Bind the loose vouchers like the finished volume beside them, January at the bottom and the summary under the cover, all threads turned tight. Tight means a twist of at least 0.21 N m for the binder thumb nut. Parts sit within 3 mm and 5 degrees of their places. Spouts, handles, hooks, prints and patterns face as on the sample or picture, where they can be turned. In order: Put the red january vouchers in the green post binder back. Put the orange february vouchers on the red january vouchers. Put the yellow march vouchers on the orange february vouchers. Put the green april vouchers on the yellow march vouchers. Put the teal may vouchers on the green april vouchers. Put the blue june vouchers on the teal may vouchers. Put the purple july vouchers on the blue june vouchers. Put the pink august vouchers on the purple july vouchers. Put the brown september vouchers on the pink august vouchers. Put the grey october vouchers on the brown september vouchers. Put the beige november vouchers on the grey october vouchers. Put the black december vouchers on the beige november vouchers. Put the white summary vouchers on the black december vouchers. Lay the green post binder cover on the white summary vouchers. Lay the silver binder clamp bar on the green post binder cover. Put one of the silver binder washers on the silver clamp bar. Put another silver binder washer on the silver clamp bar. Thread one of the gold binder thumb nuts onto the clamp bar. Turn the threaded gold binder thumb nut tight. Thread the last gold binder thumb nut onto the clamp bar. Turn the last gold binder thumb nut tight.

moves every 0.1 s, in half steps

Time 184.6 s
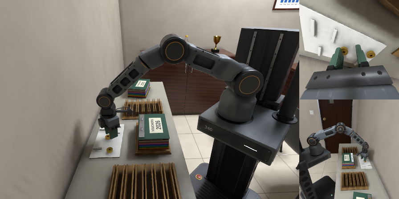C528 R453632415501600500560500420036e520530415

hold
R500500500500500500500
R498502501
R490500503500494500500
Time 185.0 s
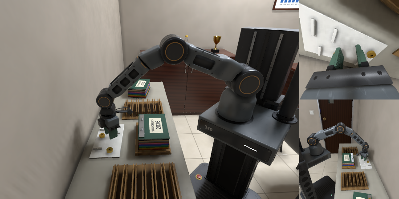C528 R452632416500600500560500420036e520531415

R482500507500488500500
R470500511500482500500
R462500516500478500500
R457500517500476500500
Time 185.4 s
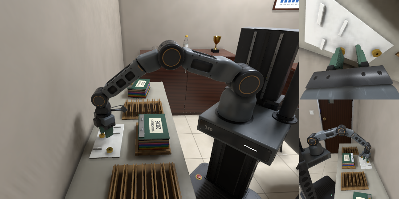C528 R445631418501600500571500429036e518536416

R460502517500478500500
R467500514500482500500
R478500508500488500500
R490500503500494500500
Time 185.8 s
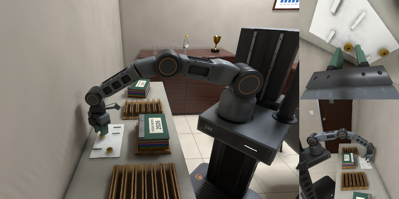C528 R439632421501600500578499438036e516545417

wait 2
R500500500
R500502500
R498514501
R500528500
